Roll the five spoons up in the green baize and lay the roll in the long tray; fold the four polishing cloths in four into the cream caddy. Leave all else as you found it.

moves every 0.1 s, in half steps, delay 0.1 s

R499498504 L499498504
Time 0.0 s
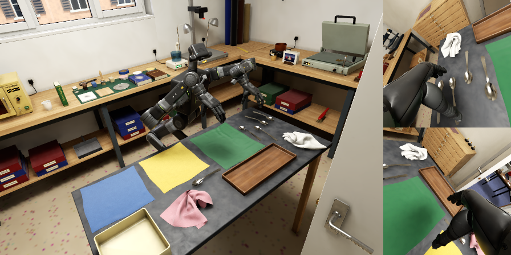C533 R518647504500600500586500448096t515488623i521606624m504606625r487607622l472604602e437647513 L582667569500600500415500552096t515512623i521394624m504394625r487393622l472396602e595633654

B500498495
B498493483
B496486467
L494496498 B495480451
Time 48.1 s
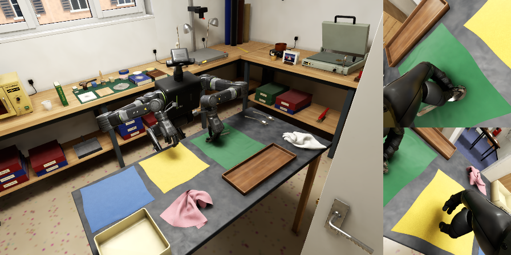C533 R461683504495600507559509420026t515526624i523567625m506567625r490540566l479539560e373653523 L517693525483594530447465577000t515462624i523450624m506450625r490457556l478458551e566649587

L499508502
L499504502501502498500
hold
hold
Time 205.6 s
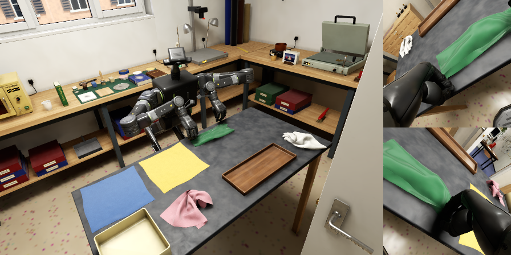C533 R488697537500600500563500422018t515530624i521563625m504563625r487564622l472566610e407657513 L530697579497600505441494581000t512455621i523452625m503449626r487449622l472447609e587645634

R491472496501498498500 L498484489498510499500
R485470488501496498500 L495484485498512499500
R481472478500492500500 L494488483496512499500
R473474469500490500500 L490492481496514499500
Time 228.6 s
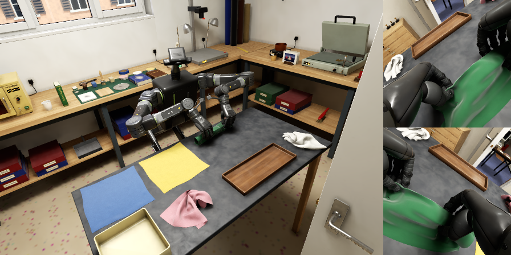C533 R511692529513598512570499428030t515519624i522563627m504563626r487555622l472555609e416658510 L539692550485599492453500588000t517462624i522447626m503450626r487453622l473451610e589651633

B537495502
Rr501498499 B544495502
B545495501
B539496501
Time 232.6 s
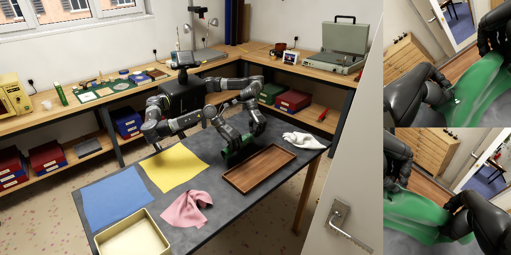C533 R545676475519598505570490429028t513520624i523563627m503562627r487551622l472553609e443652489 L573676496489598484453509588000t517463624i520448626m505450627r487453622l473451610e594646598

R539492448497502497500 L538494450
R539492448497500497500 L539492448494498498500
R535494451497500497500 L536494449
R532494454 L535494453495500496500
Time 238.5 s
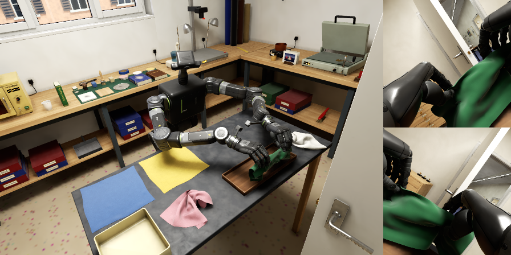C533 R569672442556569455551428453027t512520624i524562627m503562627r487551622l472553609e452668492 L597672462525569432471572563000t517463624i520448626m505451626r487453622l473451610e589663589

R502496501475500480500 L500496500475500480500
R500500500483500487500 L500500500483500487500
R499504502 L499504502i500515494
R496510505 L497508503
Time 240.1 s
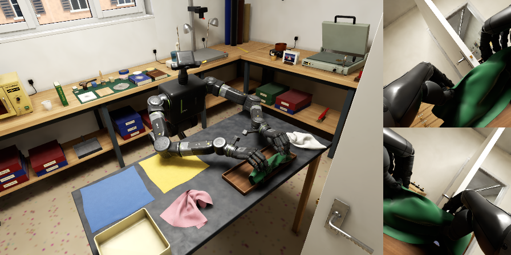C533 R569680443562558448545419462027t513520624i523562627m503561627r487551622l472553609e451683494 L596679464531559425478581554000t518464625i525449626m503452626r487453622l473451610e589676591

R500498500 L500498500
hold
Lt500475490
hold
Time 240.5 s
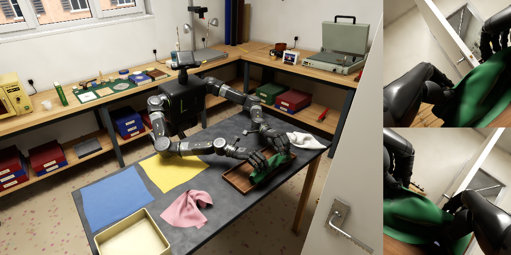C533 R569680443562558448545419462027t512520624i523562627m503561627r487551622l472553609e451683495 L596679463531559425477581554000t518464625i525449626m503452626r487453622l473451610e588676591

hold
R496486505 L495486507
R493476508 L493476512e507484505
R491470512 L490470515e508480507
R490474515 L489474517e508482507
R487484518505500504500 L487484518503500503500i495515494
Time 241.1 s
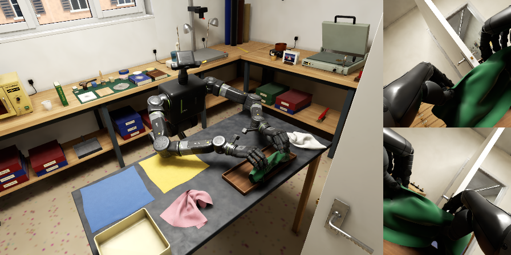C533 R568677444562558448545419463027t512520624i523562627m503561627r487551622l472553609e450681494 L596676465531559425478581554000t517464625i525449626m503452626r487453622l473451610e590674592

R483494522510500508500 L483496522509500505500
R482504525512500509500 L482506525512500509500
R481510527514502509500 L479510526514500509500
R482514525514502509500 L482514525514502509500
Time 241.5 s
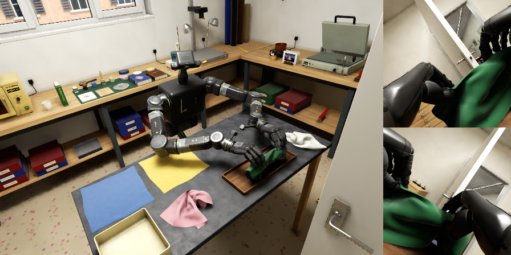C533 R565676447560563451548422459027t512520624i523562627m503562627r487551622l472553609e447678492 L593675469529563428475578557000t517464625i524449626m503452626r487453622l473451610e592671595

R483514522514500509500 L483514522514502509500
R487516518512500509500e489484494 L487516518514500509500
R487516517514500509500t505528493r500499500 L487518517514500509500
R490518515518500513500 L487518517517500511500
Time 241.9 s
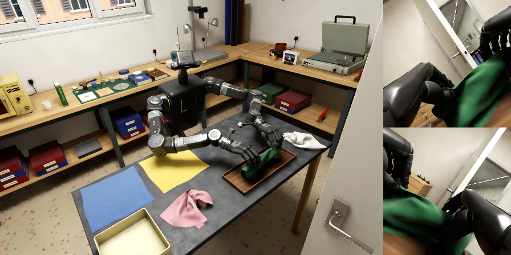C533 R562680452556570456552429452027t512520624i523562627m503562627r487551622l472553609e444676491 L589679473524571434470570564000t517464625i524449626m503452626r487453622l473451610e593669597

R490516515523500517500l500499500 L490518515522500515500
R491516514525500520500 L491514514525500518500e500464494
R491514512525500520500 L491516512526500521500e497464490
R493516508527500519500 L493514508527500519500e495468490
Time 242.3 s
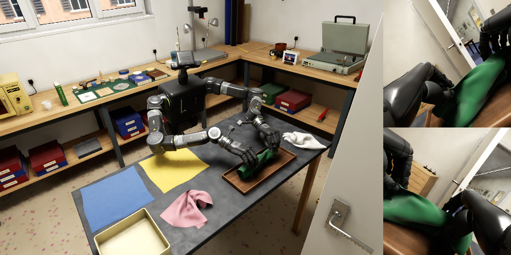C533 R560685455548581467558442443027t512520624i523562627m503562627r487550622l472552609e444672490 L587683476517581444464558573000t517464625i525449626m503452626r487453622l473451610e594665597

R495514507527500519500t505529493i497480494m501489496 L495514507525500518500e493474485
R496514505526500521500 L496514505525502518500e492476482
R498510506526500521500r500499500l500499500 L496512505527502519500
R499508504526500521500t504528493i497483494m501488495r500498500l500498500 L499510504527500519500
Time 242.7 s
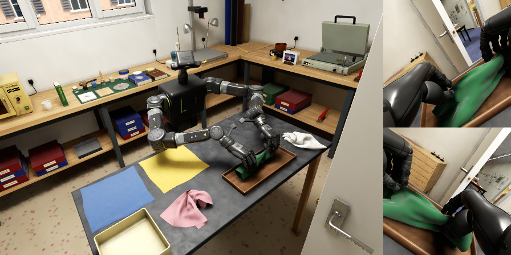C533 R558689456536592485566464434018t513525624i523554626m503561627r487550622l472552609e448665490 L586688477504592461457536583000t517464625i525449626m503452626r487453622l473451610e592658593

R501508503527500519500t504522494i498489496m501489496 L499508502526500521500
R500508500526502521500t504520494i498490496m501490496r500498500l501498500 L500506500526500521500
R501506498526502521500t505521493i498489495m501489496 L500504500526500521500
R503504497526500521500 L501504498527500519500
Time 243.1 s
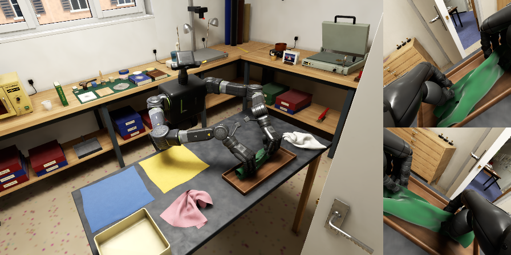C533 R558692457524597500569483429009t512531624i522550625m504558627r487548622l472550609e453663491 L586690478493597477453517587000t517464625i525449626m503452626r487453622l473451610e590656589

R503504499525500518500t506522493i499489495 L501504498525500518500
R500502500515500512500i499489496m501487495 L500500500517500513500
hold
hold
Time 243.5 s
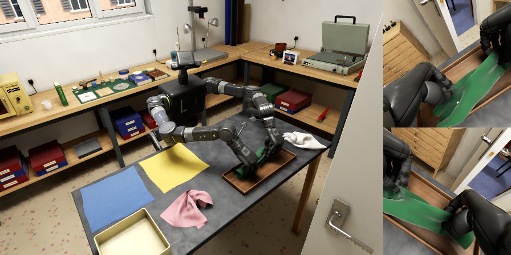C533 R558693457512598516570503428008t511530624i521549625m504558627r487547622l473549609e462660494 L586692478481598493452497588000t517464625i525449626m503452626r487453622l473451610e584655582

Rt506524493i500488495m500487495
hold
Ri499488495
Rt506526492i496488495m502486494
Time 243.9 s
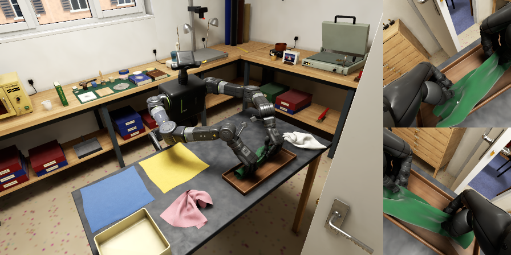C533 R558693457512598516570503428007t511530624i524547625m503557628r487547622l473549609e462660494 L586692478481598493452497588000t517464625i525449626m503452626r487453622l473451610e584655582

hold
hold
hold
hold
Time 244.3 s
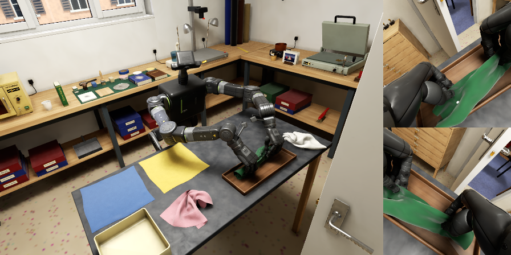C533 R558693457513598516570503428008t509529625i518547624m504556628r487547622l473549609e462660494 L586692478481598493452497588000t518464625i525449626m503452626r487453622l473451610e584655582

Ri502488495
hold
hold
hold
hold
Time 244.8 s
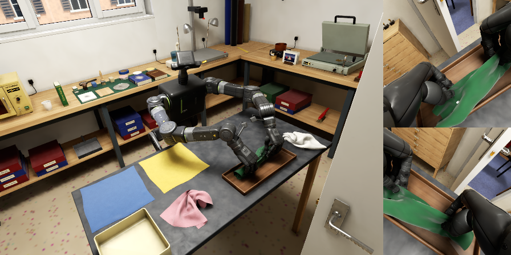C533 R558693457513598516570502428008t509528625i517547624m504556628r487547622l473549609e462660494 L586692478481598493452497588000t518464625i525449626m503452626r487453622l473451610e584655582

hold
hold
hold
hold
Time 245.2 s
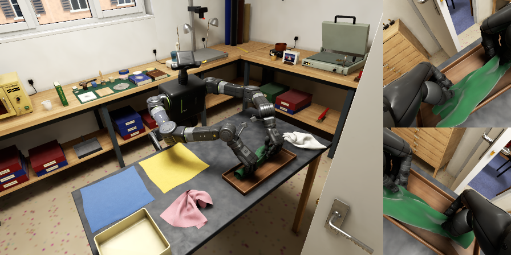C533 R558693457512598516569503428006t508529625i518546624m505554627r487547622l473549609e462660494 L586692478481598493452497588000t517464625i524449626m503451626r487453622l473451610e584655582

hold
hold
hold
hold
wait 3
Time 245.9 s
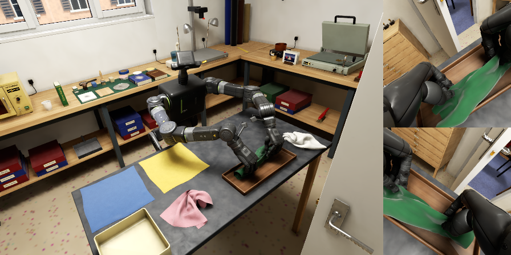C533 R558693457512598516570503428006t508529625i518546624m505554627r487547622l473549609e462660494 L586692478481598493452497588000t517464625i524449626m503451626r487453622l473451610e584655582

hold
hold
hold
hold
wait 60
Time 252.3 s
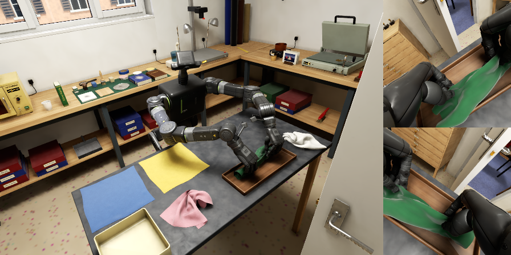C533 R558693457512598516570503428006t508529625i518546624m505554627r487547622l473549609e462660494 L586692478481598493452497588000t517464625i524449626m503451626r487453622l473451610e584655582

hold
hold
hold
hold
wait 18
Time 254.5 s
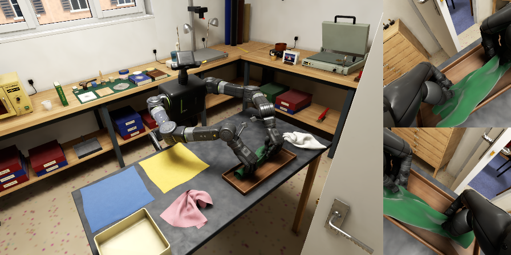C533 R558693457512598516570503428006t508529625i518546624m505554627r487547622l473549609e462660494 L586692478481598493452497588000t517464625i524449626m503451626r487453622l473451610e584655582

hold
hold
hold
hold
hold
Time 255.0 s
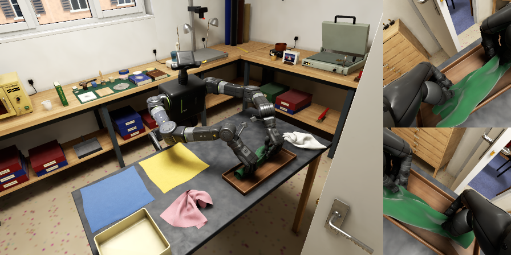C533 R558693457512598516570503428006t508529625i518546624m505554627r487547622l473549609e462660494 L586692478481598493452497588000t517464625i524449626m503451626r487453622l473451610e584655582

hold
hold
hold
hold
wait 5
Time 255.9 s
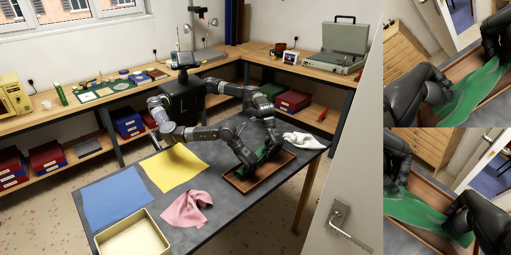C533 R558693457512598516570503428006t508529625i518546624m505554627r487547622l473549609e462660494 L586692478481598493452497588000t517464625i524449626m503451626r487453622l473451610e584655582

hold
hold
hold
hold
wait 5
